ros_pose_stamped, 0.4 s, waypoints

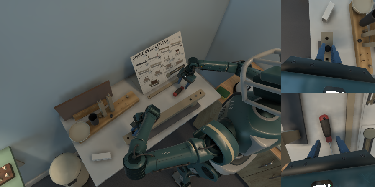R 483 -84 63, -3 19 -98, 98 17 1, 52. L 356 407 163, 11 49 -86, 97 -23 0, 20. Base. Camera 22 588 1220, 42 -29 -86, -56 -83 0
right_pose: {position: {x: 0.4832, y: -0.0837, z: 0.0627}, orientation: {x: -0.639, y: -0.763, z: -0.064, w: 0.070}}
right_gripper: {position: 0.0516}
left_pose: {position: {x: 0.3560, y: 0.4066, z: 0.1632}, orientation: {x: -0.757, y: -0.599, z: -0.204, w: 0.162}}
left_gripper: {position: 0.0199}
base: {forward: 0.0000, left: 0.0000, turn_left: 0.000}

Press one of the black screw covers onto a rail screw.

right_pose: {position: {x: 0.4832, y: -0.0837, z: 0.0627}, orientation: {x: -0.640, y: -0.763, z: -0.063, w: 0.070}}
left_pose: {position: {x: 0.3560, y: 0.4065, z: 0.1458}, orientation: {x: -0.757, y: -0.599, z: -0.203, w: 0.161}}
left_gripper: {position: 0.0005}
base: {forward: 0.0001, left: 0.0003, turn_left: 0.000}
